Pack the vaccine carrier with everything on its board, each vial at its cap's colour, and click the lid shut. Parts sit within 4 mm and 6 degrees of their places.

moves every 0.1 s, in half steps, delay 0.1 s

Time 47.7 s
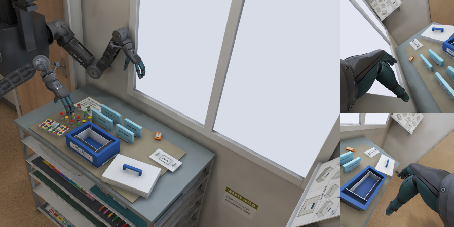C537 R401735557500600500583500444096t515488623i521606624m504606625r487607622e307720525 L473738654500600500417500555096t515512623i521394624m504394625r487393622e412763698

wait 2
Ri501500500r500489501
Ri502500500m501500500r500458494
Rm502500500r502436467
Rm502500500r503448447
Ri501500500r502476456
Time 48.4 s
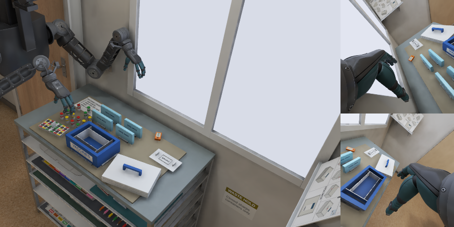C537 R401735557500600500583500444096t515488623i523605624m505606625r488565615e307720525 L473738654500600500417500555096t515512623i521394624m504394625r487393622e412763698

Rr501496478
Rr500499493
Rr500500495
R500498500 L500498500
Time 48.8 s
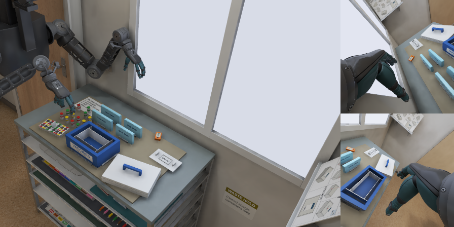C537 R401735557500600500583500444096t515488623i524605624m506606625r490540570e307720525 L473738654500600500417500555096t515512623i521394624m504394625r487393622e412763698

R500490500e500490500 L500490500e500490500
R500478500r500500499e500478500 L500478500e500478500
R500466500e500466500 L500466500e498466500
R500458500e500458500 L500458500e500458500
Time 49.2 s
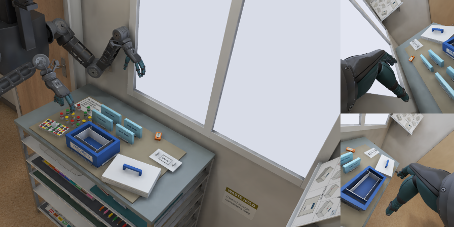C537 R401733557500600500583500444096t515488623i524605624m506606625r490540567e307717525 L473736654500600500417500555096t515512623i521394624m504394625r487393622e413761698

R500450500e502454500 L500450500e504452499
R500450500e502454500 L500450500e506452497
R500454500e502458500 L500454500e502456498
R500456500e502458500 L500456500e502456500
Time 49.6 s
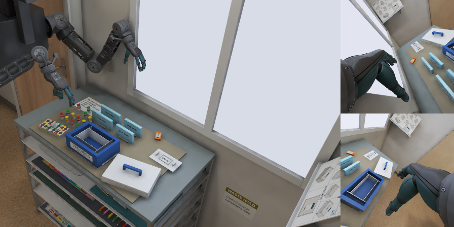C537 R401722557500600500583500444096t515488623i524605624m506606625r490540566e308708525 L473725654500600500417500555096t515512623i521394624m504394625r487393622e413751697

R500460500e500458500 L500458500e500458500
R500460500e500458500 L502458500e500458500
R500458500e500458500 L500458500e500458500
R500458500e500458500 L500460500e498460500
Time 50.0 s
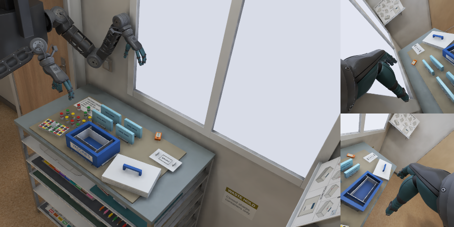C537 R401713557500600500583500444096t515488623i524605624m506606625r490540566e308699525 L473716654500600500417500555096t515512623i521394624m504394625r487393622e413742697

R500458500e500458500 L500460500e498458500
R500458500e500456500 L500458500e500458500
R500456500e500458500 L500456500e502458500
R500460498e500460500 L500460500e500460500
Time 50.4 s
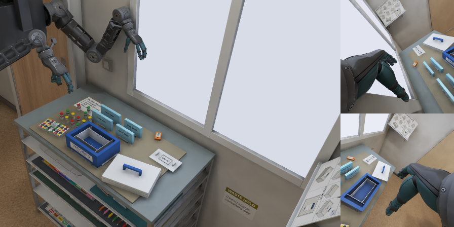C537 R401704557500600500583500444096t515488623i524605624m506606625r490540566e308690525 L473707654500600500417500555096t515512623i521394624m504394625r487393622e413733697

R500462500e500460500 L500462500e498460500
R500460500e500458500 L500458500e500458500
R500460500e500458500 L500458500e500458500
R500458500e500458500 L500458500e500458500
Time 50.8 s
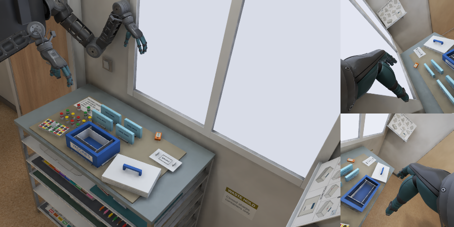C537 R401695557500600500583500444096t515488623i524605624m506606625r490540566e308681525 L473698654500600500417500555096t515512623i521394624m504394625r487393622e413724697

R500458500e500460500 L500460500e498460500
R500458500e500458500 L500460500e498458500
R500464500e498460500 L500464500e496462503
R500474500e496466501 L500472500e494468503
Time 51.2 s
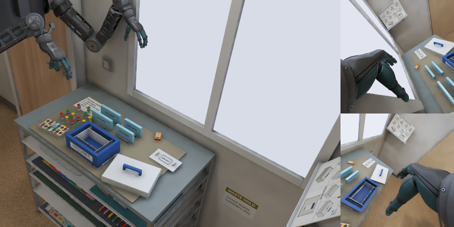C537 R401686557500600500583500444096t515488623i524605624m506606625r490540566e308672525 L473689654500600500417500555096t515512623i521394624m504394625r487393622e413715697

R500484500e498478500 L500484500e496480503
hold
hold
hold
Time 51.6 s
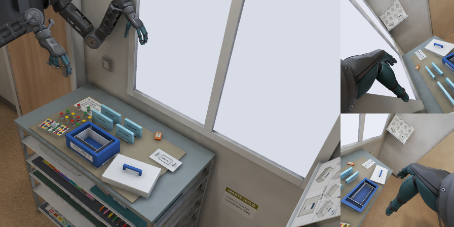C537 R401682557500600500583500444096t515488623i524605624m506606625r490540566e307667525 L473686654500600500417500555096t515512623i521394624m504394625r487393622e412711698

hold
hold
B501500500
B508500499
B519499496
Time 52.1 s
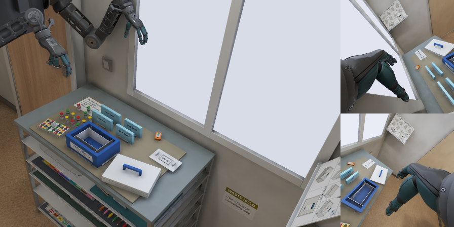C537 R401682557500600500583500444096t515488623i524605624m506606625r490540566e307667525 L473686654500600500417500555096t515512623i521394624m504394625r487393622e412711698

B532498494
B543498492
B552498491
B559498489
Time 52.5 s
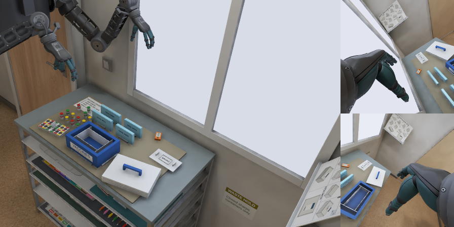C537 R411682546500600500582500442096t515488623i524605624m506606625r490540566e315667518 L485686642500600500418500557096t515512623i521394624m504394625r487393622e423711689

B564499488
B566499488
B566499488
B563500488
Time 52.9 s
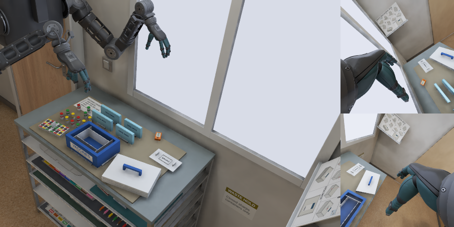C537 R429682527500600500580500440096t515488623i524605624m506606625r490540566e332667503 L506685620500600500420500560096t515512623i521394624m504394625r487393622e445711670

B559501489
B552501491
B543501492
B533501494
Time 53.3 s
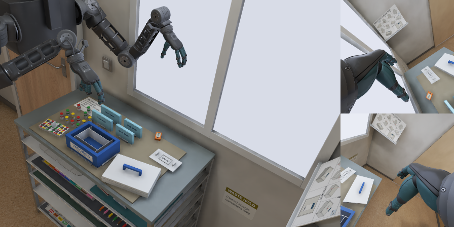C537 R445682510500600500578500437096t515488623i524605624m506606625r490540566e348667488 L525685600500600500422500562096t515512623i521394624m504394625r487393622e467711651

B521501496
B509501498
hold
hold
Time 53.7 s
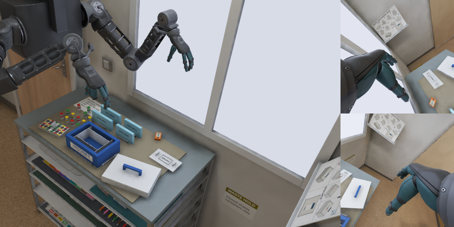C537 R450682504500600500577500436096t515488623i524605624m506606625r490540566e354667482 L531685594500600500422500563096t515512623i521394624m504394625r487393622e475711644

R500500500
hold
hold
R498512514500494500500t500504501i500494501m500495500
R495528531500488500500t500512501i500485501m500488500
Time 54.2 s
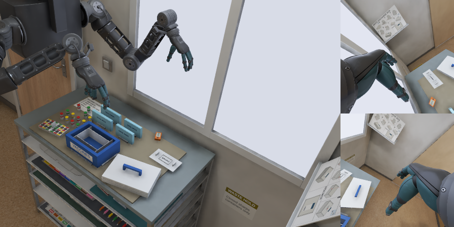C537 R450682505500600500577500436096t515488623i524605624m506606625r490540566e354667482 L531686594500600500422500563096t515512623i521394624m504394625r487393622e475711644

R490552556500478500500t500511501i500486501m500488500
R489570576500468500500t500513500i500489500m500488500
R488580591500464500500t500512500i500489500m500488500
R488582593500462500500t500513500i500489500m500488500
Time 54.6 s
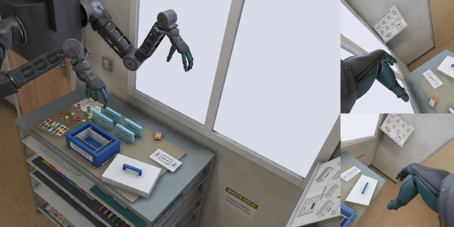C537 R448692516500600499586500449077t515500624i524590626m506594625r490540566e352672483 L531686594500600500422500563096t515512623i521394624m504394625r487393622e475711644

R486584593502462500500t500513500i500489500m500488500
R486584593502462500500t500512500i500488500m500488500e500536512
R486584593502462500500t500510500i500489500m500488500
R488582593500462500500t500509500i500494500m500495500
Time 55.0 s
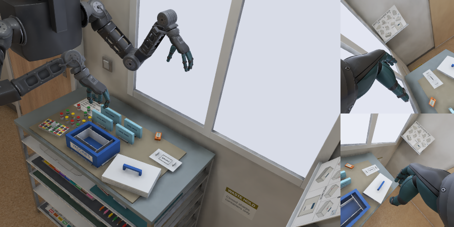C537 R446710536500600500597500475047t515516624i524576626m506578625r490540566e352681485 L531686594500600500422500563096t515512623i521394624m504394625r487393622e475711644

R488582593500462500500t500502500i500497500m500495500
R486582593502462500500t500503500i500499500m500497500
R486584591502464500500i500497499m500498499
R486584591500464500500t501511498i499494499m500495499r500500498e522538527
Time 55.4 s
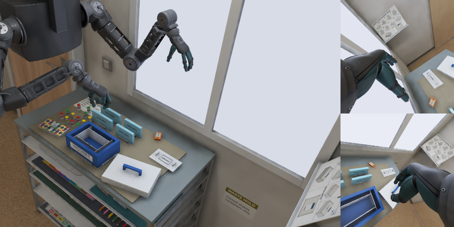C537 R443728555500600500600500503033t515522624i524570626m506571625r490540566e354690490 L531685594500600500422500563096t515512623i521394624m504394625r487393622e475711644

R488584593500462500500t500503499i500498499m500498499r500500499
R488582593502462500500t500508498i500497499m500495499r500500498
R486582593502462500500t499496501i501503501m500502501r500500501
R486582591500462500500
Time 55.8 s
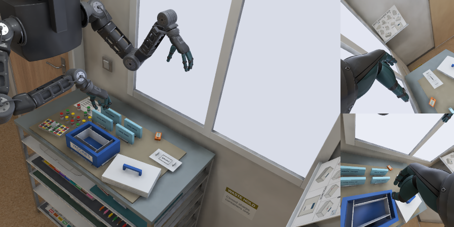C537 R440746575500600500595500530022t516529623i523566624m506567624r490540565e360699497 L531685594500600500422500563096t515512623i521394624m504394625r487393622e475711644

R488584591500464500500i500503501
R488584593502464500500e541530546
R488582591502462500500
R487582589500462500500
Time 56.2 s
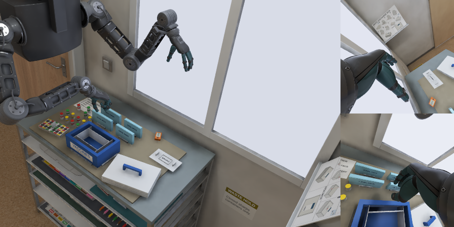C537 R437764595500600500583500555028t515525624i524568626m506569625r490540566e367707506 L531686594500600500422500563096t515512623i521394624m504394625r487393622e475711644

R486582591500464500500
R487576585502466500500
R491558562502474500500
R496540539500484500500
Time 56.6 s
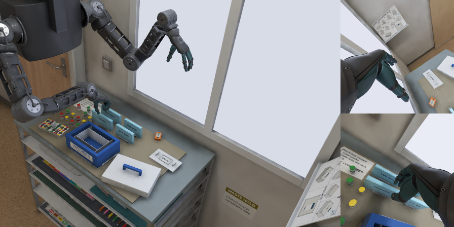C537 R435781614500600500565500576028t515525624i524569626m506569625r490540566e377712518 L531686594500600500422500563096t515512623i521394624m504394625r487393622e475711644

R497520519500492500500
hold
R500500498
hold
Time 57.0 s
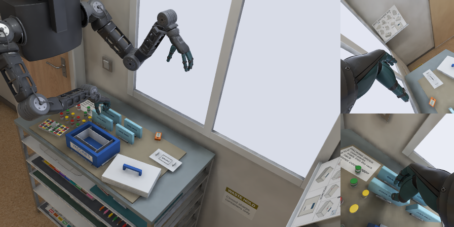C537 R434787620500600500559500581028t515525624i524568626m506569625r490540566e380714523 L531685594500600500422500563096t515512623i521394624m504394625r487393622e475711644

hold
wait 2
R502520502
R503538504t500506500i500495500m500495500
R501538504
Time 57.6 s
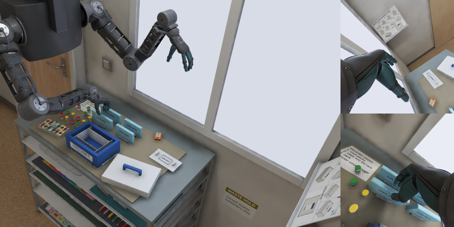C537 R434788620500600500559500581028t515525624i524568626m506569625r490540566e379714523 L531685594500600500422500563096t515512623i521394624m504394625r487393622e475711644

R500524502i500494500m500495500
R502512500t500504500i500494500m500495500
Rt500504500i500494500m500495500
R500502500t500502500i500499500m500495500
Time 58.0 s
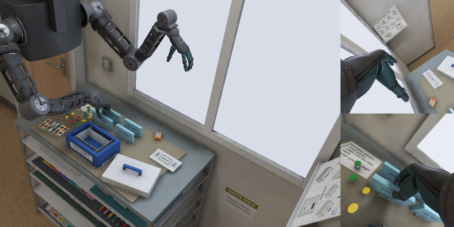C537 R434794620500600500559500581017t515531624i524563626m506563626r490540566e379716526 L531685594500600500422500563096t515512623i521394624m504394625r487393622e475711644

Rt500503499i500497499m500498499
Rt501511497i499494498m500496498r500500498
Rt502517494i498491497m500493496r500500497
R498500500t502519493i498490496m500492496
R498496500i498489496m500491496r500500497
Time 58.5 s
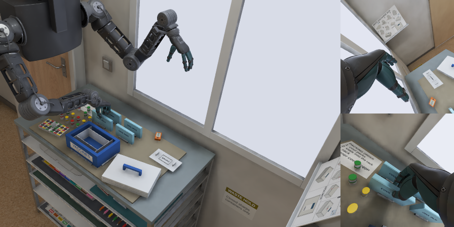C537 R435794620500600500559500581014t515532624i524561626m506561625r490540565e379716526 L531685594500600500422500563096t515512623i521394624m504394625r487393622e475711644

R500490500t502518494r500500497
R502482500e509490493
R502468500r500501497
R500452500
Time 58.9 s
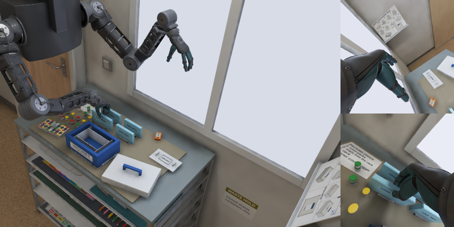C537 R434793620500600500559500580013t515532624i523560625m507560625r490540561e379715525 L531686594500600500422500563096t515512623i521394624m504394625r487393622e475711644

R500428502
R500412498i499490497r500501497
R497414478
R491428455
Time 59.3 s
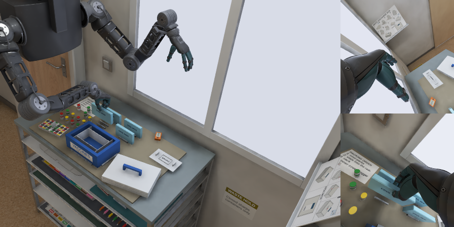C537 R434779620500600500559500580013t515532624i524560625m507560625r490541558e381711521 L531685594500600500422500563096t515512623i521394624m504394625r487393622e475711644

R486458419e475456429
R482484394e455450418
R477500378e441446416
R475500378e436442423
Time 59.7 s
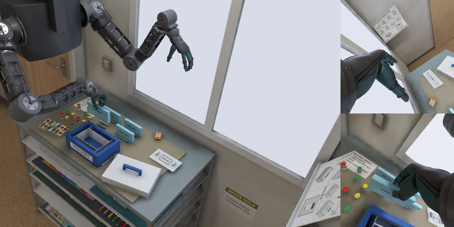C537 R432769605500600500559500580013t515532624i524560626m507561625r490542556e375703507 L531685594500600500422500563096t515512623i521394624m504394625r487393622e475711644

R478500380e435438431
R477500378e436434439
R478500380
R478500384
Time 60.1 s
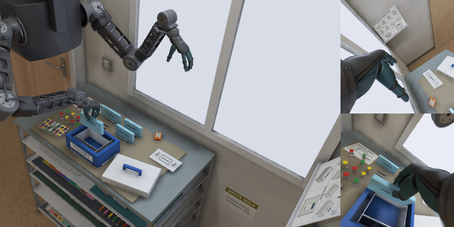C537 R426769579500600500559500581013t515532624i524560626m507561625r490542556e361690491 L531685594500600500422500563096t515512623i521394624m504394625r487393622e475711644

R484506411
R491512443
R496510474
R498504490
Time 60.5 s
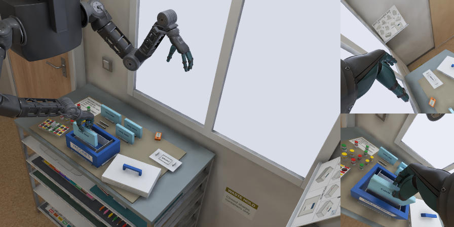C537 R423770559500600500559500581013t515532624i524560626m507561625r490542556e352680485 L531686594500600500422500563096t515512623i521394624m504394625r487393622e475711644

hold
R500498500500502500500t503519494r500501500
hold
hold
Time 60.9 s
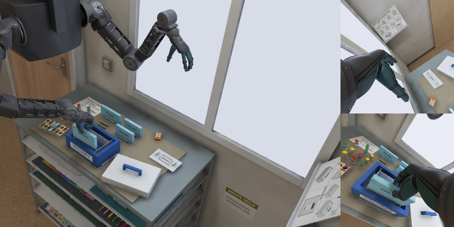C537 R423771558500600500559500580013t515532624i524560626m507561625r490542556e351679485 L531685594500600500422500563096t515512623i521394624m504394625r487393622e475711644

hold
hold
R500500502
R500504500
R500510498502502502500
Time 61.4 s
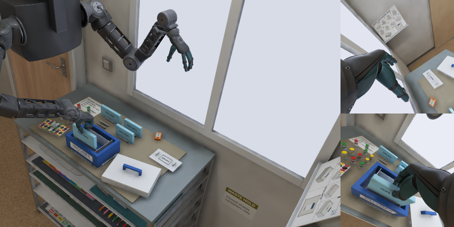C537 R423771558500600500560500580013t515532624i524560626m507561625r490543556e351680485 L531686594500600500422500563096t515512623i521394624m504394625r487393622e475711644

R499520496503504504500
R500532498
R500542500
R500552500
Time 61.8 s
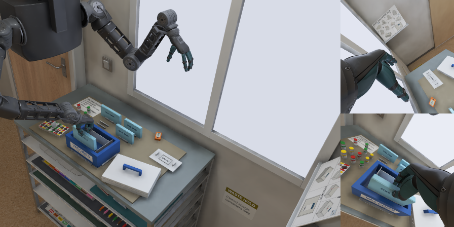C537 R422775558498600501561500579013t515532624i524560626m507561625r490543556e352682486 L531685594500600500422500563096t515512623i521394624m504394625r487393622e475711644

R500550500e518520511
R500542500
R502530500
R500520500
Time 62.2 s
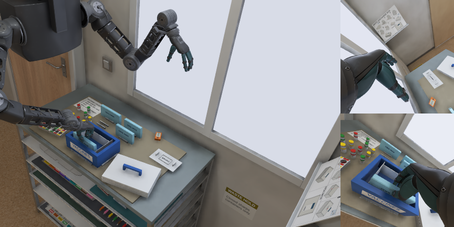C537 R423786558498600501561500579013t515532624i524560626m507561625r490543556e355686488 L531686594500600500422500563096t515512623i521394624m504394625r487393622e475711644

R500510500
hold
hold
hold
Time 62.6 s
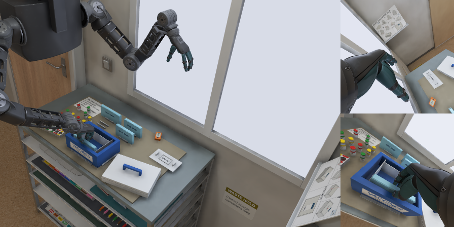C537 R423789558498600501561500579013t515532624i524560626m507561625r490543556e356688489 L531686594500600500422500563096t515512623i521394624m504394625r487393622e475711644

Rt502510497i499495498m499496498
Rt500499500i500499500m500499500
Rt500498500i500502500m500502500
R500492500t500496500i500504500m500504500
R500472500t500493500i500509500m500508500r500499502
R503456504t500494500i499508500r500499505
R508466529t500497500i499505500m500504500r500499505
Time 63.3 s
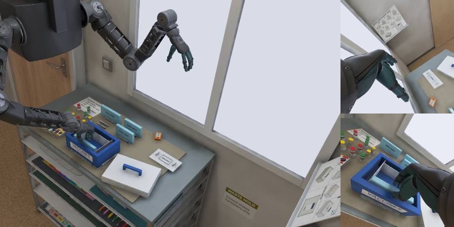C537 R423786558499600501561500579022t515528624i525564626m507565625r490543556e355686488 L531685594500600500422500563096t515512623i521394624m504394625r487393622e475711644

R517490558r500499506
R524504591500498500500r500499505
R529506611i500499500r500499504
R533506620500498498500
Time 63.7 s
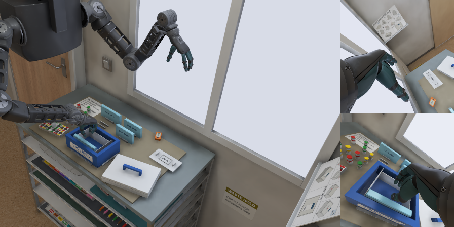C537 R426783569498600501561500579029t515525624i524569626m507569625r490541563e359691491 L531686594500600500422500563096t515512623i521394624m504394625r487393622e475711644

R535506622
R535506620e560556576
R535506620
R535506620498498498500r500500501
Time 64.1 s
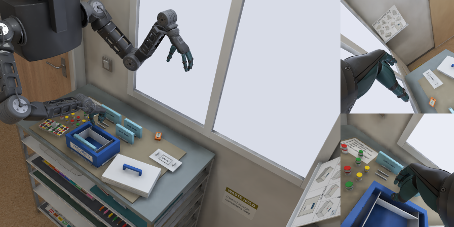C537 R433784595499600501560500580029t515525624i524569626m507569625r490541565e370705506 L531685594500600500422500563096t515512623i521394624m504394625r487393622e475711644

R533506620
R533506620
R531508613
R523510587
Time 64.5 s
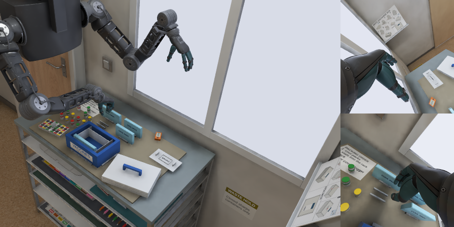C537 R440785621499600500559501580029t515525624i524568626m507569625r490541566e382714526 L531685594500600500422500563096t515512623i521394624m504394625r487393622e475711644

R517510556500498498500
R506508527
hold
hold
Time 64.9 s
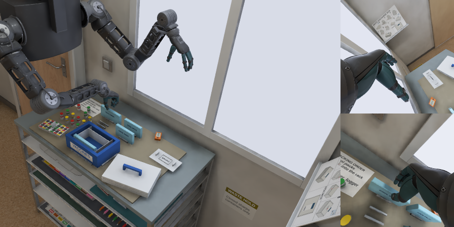C537 R444787635500600500559500581029t515525624i524568626m507569625r490541566e386717539 L531685594500600500422500563096t515512623i521394624m504394625r487393622e475711644

R500500498
hold
hold
hold
R504518499e482516513
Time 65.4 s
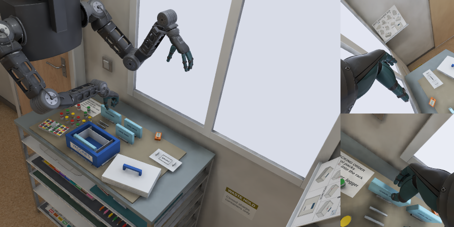C537 R444787635500600500559500581029t515525624i524568626m507569625r490541566e386717539 L531686594500600500422500563096t515512623i521394624m504394625r487393622e475711644

R506536499t500505500i500494500m500495500e471528523
R502536500e475524522
R502522500t500505500i500494500m500495500e482516515
R502510500t500504500i500493500m500495500e485512510
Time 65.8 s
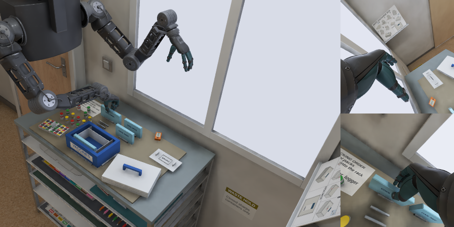C537 R445793634500600500559500581020t515529624i524564626m507565625r490541566e382721542 L531686594500600500422500563096t515512623i521394624m504394625r487393622e475711644

R500506500t500504500i500493500m500495500e485510508
R500504500t500504500i500498499m500495500e485508508
R500504500500502500500t500500499m500494500e485510508
Rt500506498i499494498m499498499e487510506
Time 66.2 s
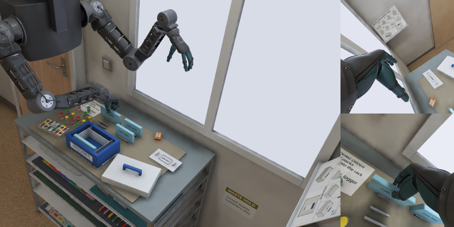C537 R445794635500600500559500581015t515530625i524560626m507560626r490541566e379723545 L531685594500600500422500563096t515512623i521394624m504394625r487393622e475711644

R498500498t501513496i499490498m499495497r500500497
Rt502520494i498488497m499493496e487508506
R500498500t502521493m500492496r500500497
R500492502r500500497e485508508
